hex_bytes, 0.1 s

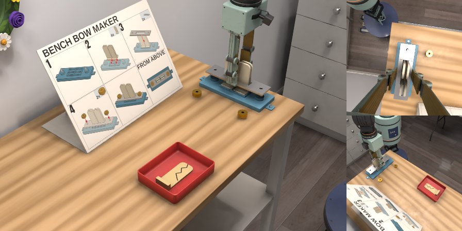R 209 807 1307, 0 100 0, -63 0 -77, 53. Base. Camera 881, 1 60 80, 100 -1 0

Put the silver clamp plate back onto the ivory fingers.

8017FE820800800800C10800800800
